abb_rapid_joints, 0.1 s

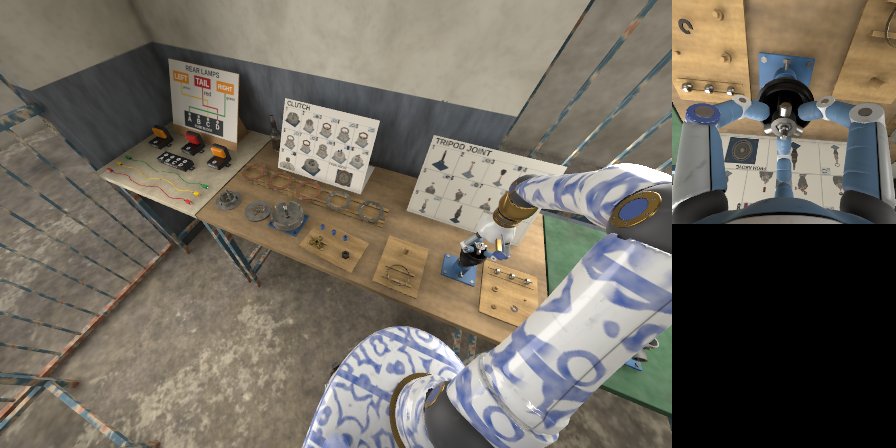R joints 21 34 19 102 -15 46 -60, 527 -53 943, 1 -1 -100, 41 91 -1, 35, tips 0 -26 133, 22 13 133, -22 13 132. Torso joints 568. Base. Camera 7 181 1583, 54 25 -81, 42 -91 0
MoveAbsJ [20.9,33.5,19.3,102.2,-15.5,46.2,-59.9], vmax, fine, tool0;
g_MoveTo 35.4;
Set_thumb [0.0,-26.0,132.8];
Set_index [22.1,12.8,132.5];
Set_middle [-22.1,12.8,132.3];
Set_torso [568.2];
Set_base [0.0,0.0,0.0];

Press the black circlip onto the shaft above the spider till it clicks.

MoveAbsJ [22.4,30.7,20.3,102.1,-14.1,48.6,-61.4], vmax, fine, tool0;
g_MoveTo 33.3;
Set_thumb [0.0,-24.0,132.8];
Set_index [21.1,11.9,132.5];
Set_middle [-21.6,12.7,132.1];
Set_base [0.1,0.0,0.0];
